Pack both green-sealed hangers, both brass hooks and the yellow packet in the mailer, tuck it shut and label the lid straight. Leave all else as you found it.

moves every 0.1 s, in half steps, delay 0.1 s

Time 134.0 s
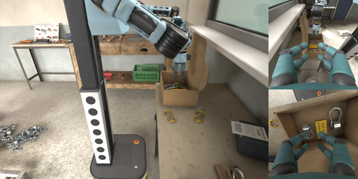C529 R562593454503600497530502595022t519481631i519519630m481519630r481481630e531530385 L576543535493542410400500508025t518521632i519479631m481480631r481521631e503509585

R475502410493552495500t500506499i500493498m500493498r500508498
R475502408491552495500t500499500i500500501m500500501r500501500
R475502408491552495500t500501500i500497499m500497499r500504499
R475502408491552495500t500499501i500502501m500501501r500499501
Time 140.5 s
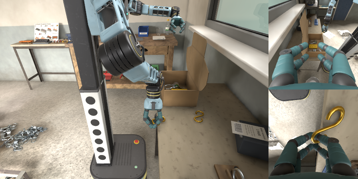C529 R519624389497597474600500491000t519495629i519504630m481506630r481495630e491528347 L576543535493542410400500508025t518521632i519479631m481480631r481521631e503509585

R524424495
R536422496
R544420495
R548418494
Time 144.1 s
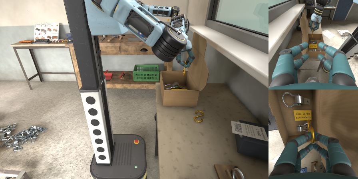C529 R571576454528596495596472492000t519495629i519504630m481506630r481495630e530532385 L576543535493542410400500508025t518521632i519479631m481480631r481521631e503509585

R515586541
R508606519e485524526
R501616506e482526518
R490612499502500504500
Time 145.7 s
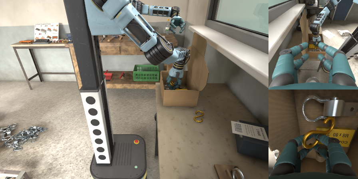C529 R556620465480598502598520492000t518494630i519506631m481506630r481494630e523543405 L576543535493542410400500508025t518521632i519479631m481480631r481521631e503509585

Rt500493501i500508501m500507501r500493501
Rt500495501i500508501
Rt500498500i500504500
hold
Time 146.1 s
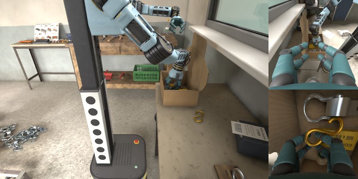C529 R555621465477597502597523492011t519486631i519514631m481513631r481487631e523543407 L576543535493542410400500508025t518521632i519479631m481480631r481521631e503509585

Rt500495500i500506499m500506500r500494500
R498496496t500486500i500516499m500514500r500485500
Ri500518499
R498494498i500516499m500510500
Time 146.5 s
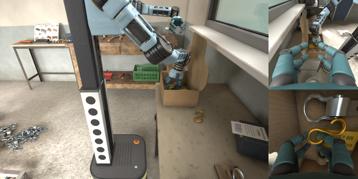C529 R555621465477597502597523492024t519480631i519520631m481519631r481481631e523543406 L576543535493542410400500508025t518521632i519479631m481480631r481521631e503509585

R500494498i500511499m500507500
R500494498m500504500
R500492498i500503500m500501500
R498492498i500499501m500499500
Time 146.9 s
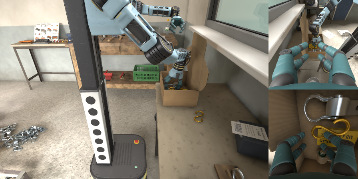C529 R556620465477597502597523492048t519472631i519535630m481529631r481472631e523543406 L576543535493542410400500508025t518521632i519479631m481480631r481521631e503509585

R498492498i500495501
Ri500493501
Ri500494501
hold
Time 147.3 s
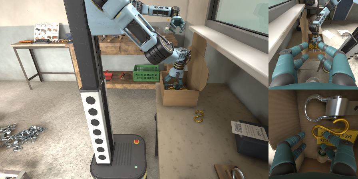C529 R556619465478597502597523492044t519472631i519532631m481528631r481472631e523543406 L576543535493542410400500508025t518521632i519479631m481480631r481521631e503509585

Ri500498500
hold
Ri500499500
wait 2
R498498498
R496496496
hold
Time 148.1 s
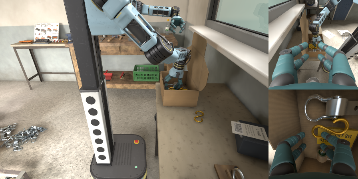C529 R556619465477597502597523492040t519472631i519528631m481528631r481472631e524543406 L576543535493542410400500508025t518521632i519479631m481480631r481521631e503509585

R498498496
hold
hold
hold
R498456498
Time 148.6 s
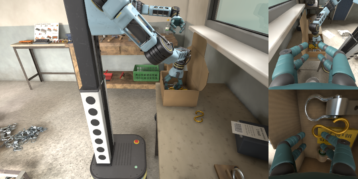C529 R556619465477597502597523492040t519472631i519528631m481528631r481472631e523543405 L576543535493542410400500508025t518521632i519479631m481480631r481521631e503509585

R498414498e519482470
R498382496
R497374488t500506500i500494500m500494500r500507500
R496390468502498500500t500503500i500498500m500498500r500503500
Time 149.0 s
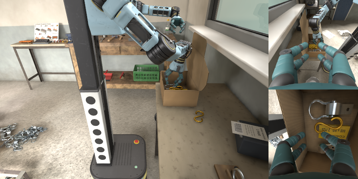C529 R556607465478598502597522492040t519472631i519528631m481528631r481472631e525541401 L576543535493542410400500508025t518521632i519479631m481480631r481521631e503509585

R497414442504496498500t500505499i500492498m500492498r500509498
R497448408507494495500t500505500i500495500m500495500r500506500
R498474381509492493500t500505500r500505500
R496490366511492493500t500504501i500497501m500497501r500504501
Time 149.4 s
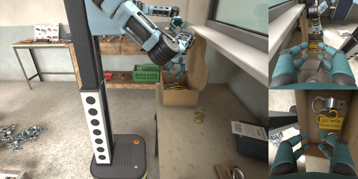C529 R556594456480598504598520494026t519479631i519521631m481521631r481480631e526539391 L576543535493542409400500508025t518521632i519479631m481480631r481521631e503509585

R498498359511490493500t500505500i500496500m500496500r500504500
R497502357511490493500t500503499i500496499m500496499r500504499e446468382
R497504357509490493500t500507498i500489497m500489497r500510497
R501504359509490491500t500502499i500498499m500498499r500503499
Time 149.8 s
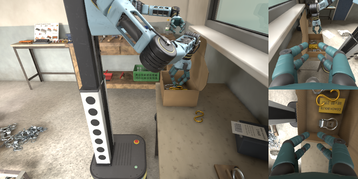C529 R556594435484598510599516501017t519484631i519517631m481517631r481484631e518537371 L576543535493542410400500508025t518521632i519479631m481480631r481521631e503509585

R506506360511490491500t500504499i500494498m500494498r500506498
R516510365511490491500t500498501i500503501m500503501r500496501
R531518369511492491500i500503502m500503502
R546528378511492491500t500497501r500495502
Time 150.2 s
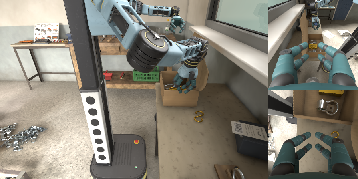C529 R557595414488598515599511507011t519486630i519513630m481513630r481488630e508530356 L576543535493542410400500508025t518521632i519479631m481480631r481521631e503509585

R559538386511492491500i500502501m500502501
R563556400511490491500
R562572414511490491500
R556592431511490489500
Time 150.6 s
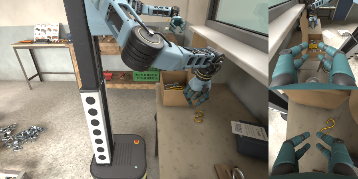C529 R567602397491597521599506512016t519484631i519516631m481516631r481484631e505527352 L576543535493542410400500508025t518521632i519479631m481480631r481521631e503509585

R550600444509492489500
R534580464
hold
hold
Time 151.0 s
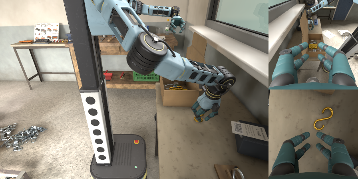C529 R574615388495596526599501516016t519484631i519516631m481516631r481484631e508532357 L576543535493542410400500508025t518521632i519479631m481480631r481521631e503509585

hold
hold
R498500500
R498500504
R497506525
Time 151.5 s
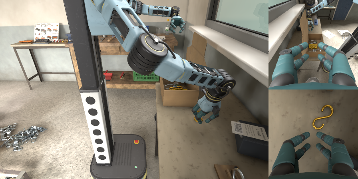C529 R575617388496597525599500516016t519484631i519516631m481516631r481484631e509533359 L576543535493542410400500508025t518521632i519479631m481480631r481521631e503509585

R492510549
R488514570
R487518578
R488522570
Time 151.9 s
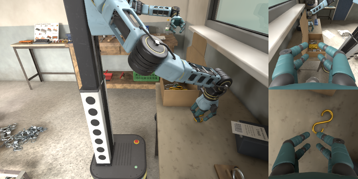C529 R574618394496597525599500516016t519484631i519516631m481516631r481484631e509534360 L576543535493542410400500508025t518521632i519479631m481480631r481521631e503509585

R490528556502498498500
R494534533
R490536515502500500500
R463528496500506500500e482502488
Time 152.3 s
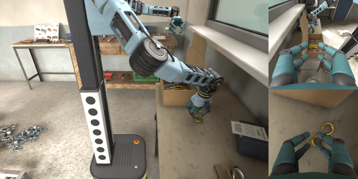C529 R573622403496597526599500517016t519484631i519516631m481516631r481484631e510537364 L576543535493542410400500508025t518521632i519479631m481480631r481521631e503509585

R428516484500514500500
R400508475502518500500
R386502471502522500500
R380500470502522500500
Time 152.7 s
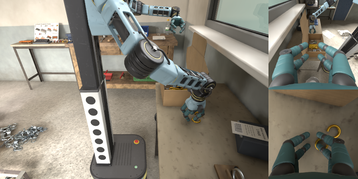C529 R565626402497597526599500511016t519484631i519516631m481516631r481484631e505537360 L576543535493542410400500508025t518521632i519479631m481480631r481521631e503510585

R380498470502522502500
R382498476502520502500
R387498481502518502500
R390500489502514502500
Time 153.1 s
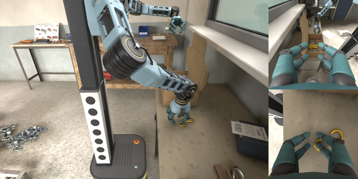C529 R547626398501596526600499500016t519484631i519516631m481516631r481484631e492531350 L576543535493542410400500508025t518521632i519479631m481480631r481521631e503510585

R393500499500510502500
R398500504500508500500
R404500507498506500500
R416500508
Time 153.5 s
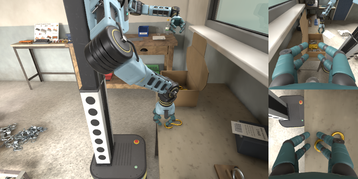C529 R531626397502596526600500493016t519484631i519516631m481516631r481484631e484525344 L576543535493542410400500508025t518521632i519479631m481480631r481521631e503510585

R432498506
R456498505
R476500503
R494502501
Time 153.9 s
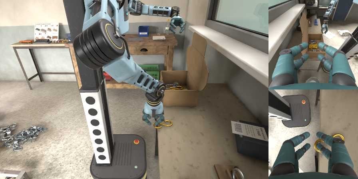C529 R519626398503597526600499491016t519484631i519516631m481516631r481484631e480521342 L576543535493542410400500508025t518521632i519479631m481480631r481521631e503510585

R506506497
R508516497
R504526500
hold
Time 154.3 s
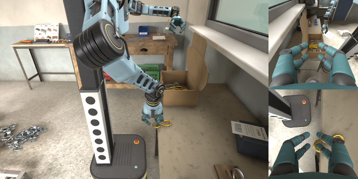C529 R519627397503597526600500491016t519484631i519516631m481516631r481484631e480522342 L576543535493542410400500508025t518521632i519479631m481480631r481521631e503510585

R498514500500502500500
hold
Rt500504500i500495500m500497501r500505500
hold
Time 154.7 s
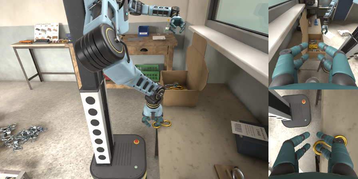C529 R519630398503597526600500490016t519484631i519516631m481514630r481484631e480524343 L576543535493542410400500508025t518521632i519479631m481480631r481521631e503510585

Rt500505500i500495500m500497501r500505500
Rt500505500i500495500m500496500r500505500
Rt500505500i500495500m500495500r500505500
Rt500505500i500495500m500495500r500505500
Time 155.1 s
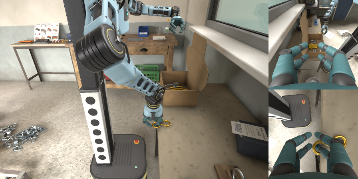C529 R520630398503597526600500490005t518490631i519511631m481510631r481489631e480524343 L576543535493542410400500508025t518521632i519479631m481480631r481521631e503510585

Rt500505500i500495500m500495500r500505500
Rt500502499i500496498m500496498r500504498
Rt500504497i500491495m500491495r500509495
Rt500501498i500496497m500496497r500504497
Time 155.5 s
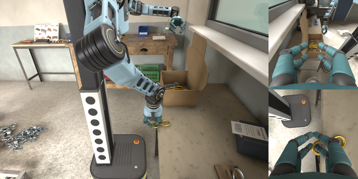C529 R519630398503597526600500490000t518494631i519507632m481507632r481493632e480524343 L576543535493542410400500508025t518521632i519479631m481480631r481521631e503510585

R498496498t500503499i500495498m500495498r500505498
R500478498m500497499r500504499
R502458498i500496499r500504499
R506440499r500503498
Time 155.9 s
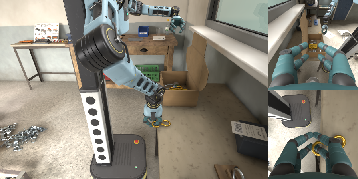C529 R520629398503597526600500490000t518493631i519506631m481506631r481494631e480523343 L576543535493542410400500508025t518521632i519479631m481480631r481521631e503510585

R508432499m500497498r500503498
R516428498t500502499
R526424497
R536422496r500502499
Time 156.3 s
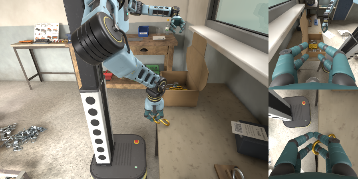C529 R521620397503597526600500490000t518494631i519506631m481506630r481494630e480517340 L576543535493542410400500508025t518521632i519479631m481480631r481521631e503510585

R542420497m500498499
R546418497i500496498
R546422495
R534442496
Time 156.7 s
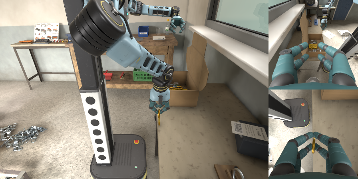C529 R527607397503597526600500490000t518493631i519506631m481507630r481494630e481510338 L576543535493542410400500508025t518521632i519479631m481480631r481521631e503510585

R518466498
hold
hold
Rt500502499
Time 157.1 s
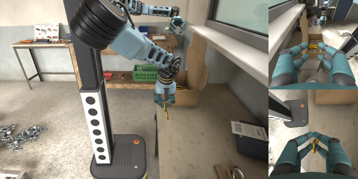C529 R532600396502597526600500490000t518493631i519506631m481507630r481494630e482507338 L576543535493542410400500508025t518521632i519479631m481480631r481521631e503510585

Rr500502499
hold
hold
hold
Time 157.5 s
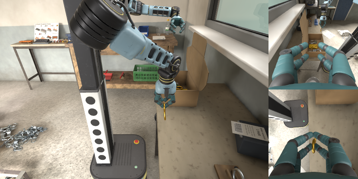C529 R532600396503597526600500490000t518493631i519506631m481507630r481494630e482507338 L576543535493542410400500508025t518521632i519479631m481480631r481521631e503510585

R500498500
Rm500498499
hold
Rr500502499
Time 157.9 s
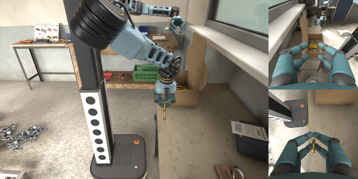C529 R532600396503597526600500490000t518493631i519506631m481507630r481494630e482508338 L576543535493542410400500508025t518521632i519479631m481480631r481521631e503510585

R498500500
Ri500497498
hold
hold
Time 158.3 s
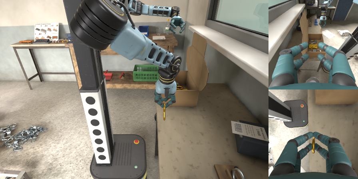C529 R532600397503597526600500490000t518493631i519506631m481507630r481494630e482508338 L576543535493542410400500508025t518521632i519479631m481480631r481521631e503510585

hold
Rr500501499
hold
hold
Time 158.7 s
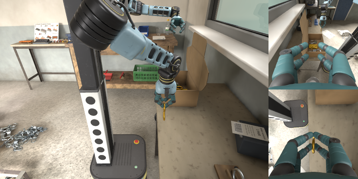C529 R532600397503597526600500490000t518493630i519507630m481507630r481493630e482508338 L576543535493542410400500508025t518521632i519479631m481480631r481521631e503510585

Rr500502499
hold
hold
hold
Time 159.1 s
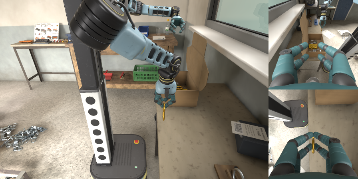C529 R532600397503597526600500490000t518493630i519507630m481506630r481493630e482508338 L576543535493542410400500508025t518521632i519479631m481480631r481521631e503510585

hold
hold
hold
hold
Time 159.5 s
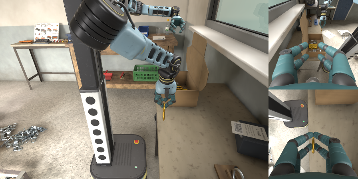C529 R532600397503597526600500490000t518493630i519507630m481506630r481493630e482508338 L576543535493542410400500508025t518521632i519479631m481480631r481521631e503510585

hold
Rr500503499
hold
hold
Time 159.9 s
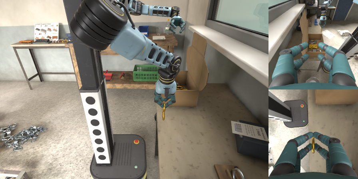C529 R532600397503597526600500490000t518493630i519507630m481506630r481493630e482508338 L576543535493542410400500508025t518521632i519479631m481480631r481521631e503510585

hold
hold
hold
hold
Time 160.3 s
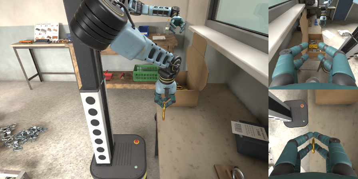C529 R532600397503597526600500490000t518493630i519507630m481506630r481493630e482508338 L576543535493542410400500508025t518521632i519479631m481480631r481521631e503510585

hold
hold
hold
hold
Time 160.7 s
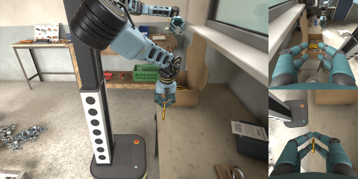C529 R532600397503597526600500490000t518493630i519507630m481506630r481493630e482508338 L576543535493542410400500508025t518521632i519479631m481480631r481521631e503510585

hold
hold
Rr500502499
hold
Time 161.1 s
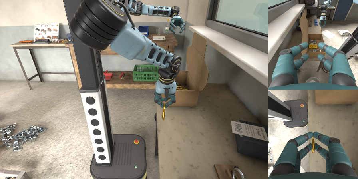C529 R532600397503597526600500490000t518493630i519507630m481506630r481493630e482508338 L576543535493542410400500508025t518521632i519479631m481480631r481521631e503510585

hold
hold
hold
hold
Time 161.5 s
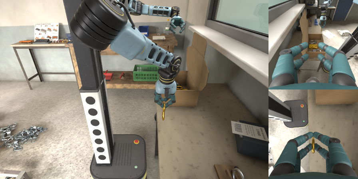C529 R532600397503597526600500490000t518493630i519507630m481506630r481493630e482508338 L576543535493542410400500508025t518521632i519479631m481480631r481521631e503510585

hold
hold
hold
hold
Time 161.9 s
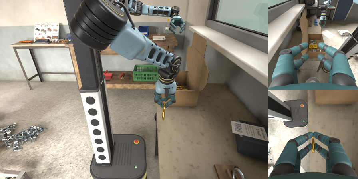C529 R532600397503597526600500490000t518493630i519507630m481506630r481493630e482508338 L576543535493542410400500508025t518521632i519479631m481480631r481521631e503510585

R523470523495500495500
R546442547491500489500
R567418569486502484500
R575410576484502482500e552562528
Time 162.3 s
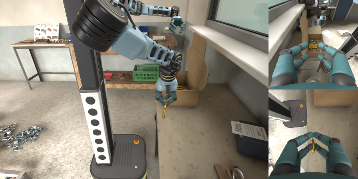C529 R535597399504597524600498490000t518493630i519507630m481506630r481493630e483509338 L576543534493542410400500508025t518521632i519479631m481480631r481521631e503510585

R578408579482502482500
R578412581482502482500
R575422588484502484500
R572436596484502484500
